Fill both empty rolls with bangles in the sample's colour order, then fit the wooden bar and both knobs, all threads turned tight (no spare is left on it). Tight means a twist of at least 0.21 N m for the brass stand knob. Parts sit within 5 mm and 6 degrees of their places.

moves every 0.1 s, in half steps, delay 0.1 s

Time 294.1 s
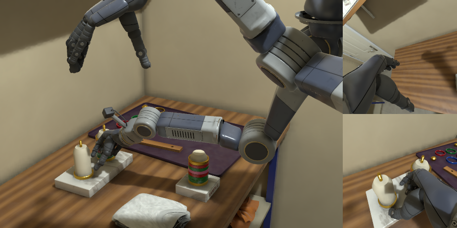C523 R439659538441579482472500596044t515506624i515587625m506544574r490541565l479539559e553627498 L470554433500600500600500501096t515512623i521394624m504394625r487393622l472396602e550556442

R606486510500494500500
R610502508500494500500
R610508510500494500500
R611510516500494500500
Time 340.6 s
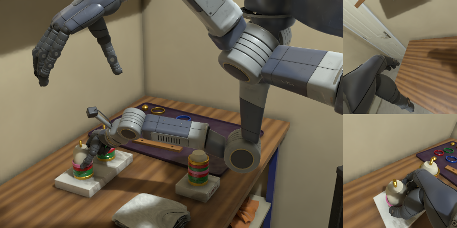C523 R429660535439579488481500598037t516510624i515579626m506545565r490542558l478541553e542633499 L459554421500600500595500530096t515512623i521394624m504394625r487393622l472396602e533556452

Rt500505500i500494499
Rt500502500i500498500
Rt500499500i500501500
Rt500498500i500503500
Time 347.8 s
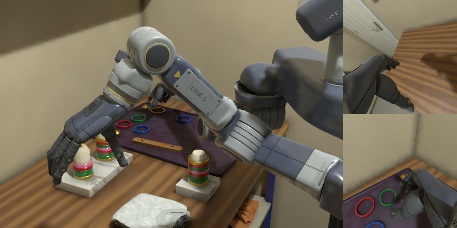C523 R473662650439579493489500599044t515506624i515587626m506544574r490540566l479539559e528642555 L459599421500600500595500530096t515512623i521394624m504394625r487393622l472396602e533600452

R502500498
R496506499
R476528503
R461546507502502502500
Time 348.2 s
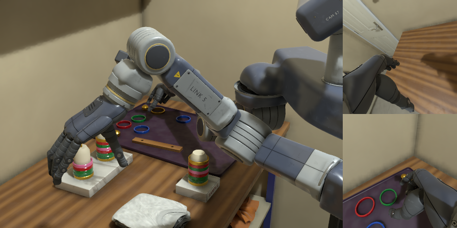C523 R472664650439579493489501599044t515506624i515587626m506544574r490540566l479539559e528642555 L459599421500600500595500530096t515512623i521394624m504394625r487393622l472396602e533601452

R460552505
R470546502
R482532500
R492522497
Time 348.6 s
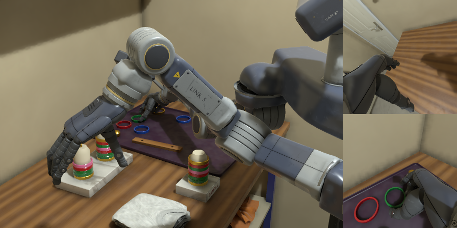C523 R463675652438579494490500599044t515506624i515587626m506544574r490540566l479539559e525640555 L459599421500600500595500530096t515512623i521394624m504394625r487393622l472396602e533601452

R498510496
hold
hold
Rt499505500i500495500
Rt499512500i500489500
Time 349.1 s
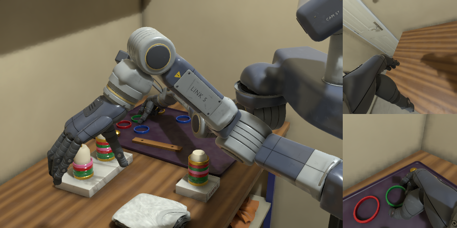C523 R463677651438578494490500600044t516507624i515587626m506544574r490540566l479539559e524640555 L459599421500600500595500530096t515512623i521394624m504394625r487393622l472396602e533601452

Ri500489500
Rt499500500i500499500
Rt499503500i500496500m500500498r500500499l500500499
Rt499504500i500495500m500500497r500500497l500500497
Rt499506499i500494499m500500497
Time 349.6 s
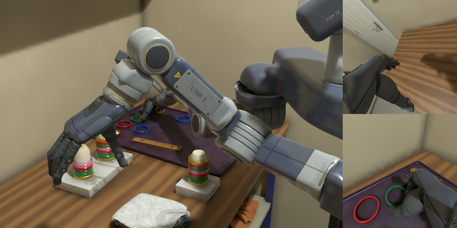C523 R462677652438578494490500600037t516511625i515582626m506544573r490540565l479539559e524640555 L459599421500600500595500530096t515512623i521394624m504394625r487393622l472396602e533601452

Rt499507499m500500497r500500497
Ri500494499m500500497r500500497l501501498
hold
Rt499507500i501493500m500500497r500501497l500501498
hold
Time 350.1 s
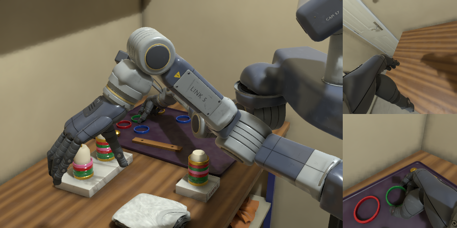C523 R462677651438578494490500600036t516511624i515581625m506544568r490540560l479540555e524640555 L459599421500600500595500530096t515512623i521394624m504394625r487393622l472396602e533601452

R504498499
R502494500m500501498r500501499l500500499
R502488498
R504480498
R503468496
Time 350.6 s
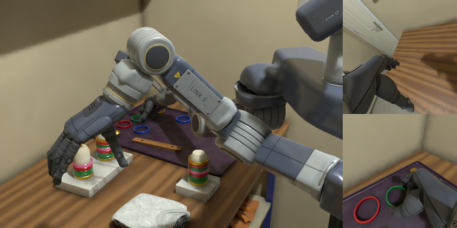C523 R462676652438578494490500600036t515511624i515581625m506545565r490542559l478541553e524639555 L459599421500600500595500530096t515512623i521394624m504394625r487393622l472396602e533601452

R503452492
R500430486
R499410480500502500500
R499396476
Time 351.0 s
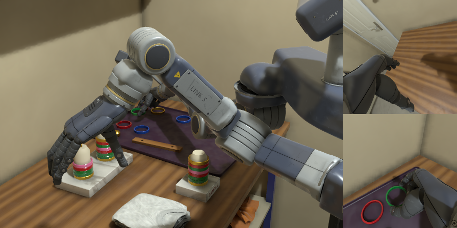C523 R462666650438578494490500600037t515511624i515581625m506545565r490542558l478541553e524640554 L459599421500600500595500530096t515512623i521394624m504394625r487393622l472396602e533601452

R498392472500502500500t501508500
R498390472500502500500
R498390472500502500500
R498390472498502500500
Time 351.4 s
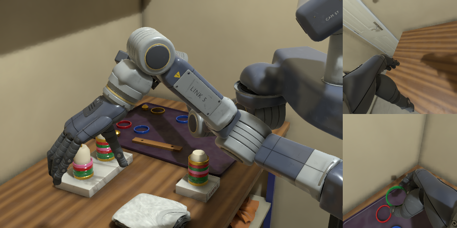C523 R462643645438579496493499600036t515512625i515581625m506545565r490542558l478541553e521638555 L459599421500600500595500530096t515512623i521394624m504394625r487393622l472396602e533601452

R496390472498502500500e490452517
R496390472500502500500
R500392468500502500500
R501396458500502500500
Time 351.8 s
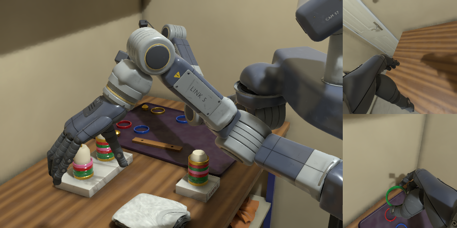C523 R460619639438579497495500600036t515512625i515581625m506545565r490542558l478541553e519628558 L459599421500600500595500530096t515512623i521394624m504394625r487393622l472396602e533601452

R505410445500502500500
R510440420500502500500
R515470401500502500500
R518490391498502500500e491542481
